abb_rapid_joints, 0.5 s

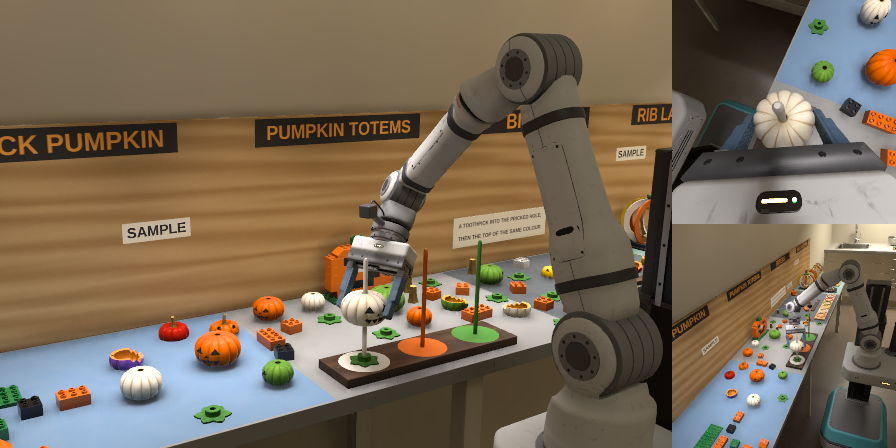R joints 88 17 117 36 67 -134, 193 -391 920, 53 25 -81, 43 -90 1, 82. Torso joints 385. Base. Camera 867 585 1334, -52 -83 -22, -85 53 1
MoveAbsJ [88.3,16.8,116.6,36.0,67.3,-134.4], vmax, fine, tool0;
g_MoveTo 82.0;
Set_torso [384.6];
Set_base [0.0,0.0,0.0];

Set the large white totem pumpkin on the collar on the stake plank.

MoveAbsJ [88.0,22.7,119.2,37.9,60.3,-139.9], vmax, fine, tool0;
g_MoveTo 96.1;
